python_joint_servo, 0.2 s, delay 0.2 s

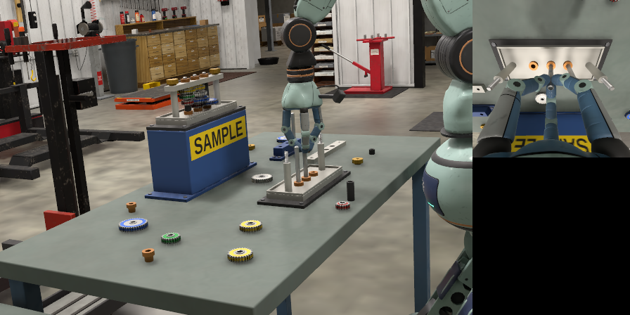R joints -7 10 129 -2 33 -28, 343 45 101, 0 0 -100, 80 59 0, 4, tips 0 -10 146, 8 4 146, -10 5 146. Torso joints 272. Base. Camera 314 1521 438, 12 -96 -23, -99 -11 -8
arm.servo_j([-0.124, 0.177, 2.250, -0.028, 0.575, -0.488])
arm.gripper.move(0.004)
arm.move_thumb(0.000, -0.010, 0.146)
arm.move_index(0.008, 0.004, 0.146)
arm.move_middle(-0.010, 0.005, 0.146)
torso.move(0.272)
base.move(0.000, 0.000, 0.000)

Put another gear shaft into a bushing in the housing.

arm.servo_j([-0.125, 0.141, 2.241, -0.026, 0.619, -0.490])
arm.gripper.move(0.016)
arm.move_thumb(0.000, -0.018, 0.146)
arm.move_index(0.016, 0.009, 0.146)
arm.move_middle(-0.017, 0.010, 0.146)
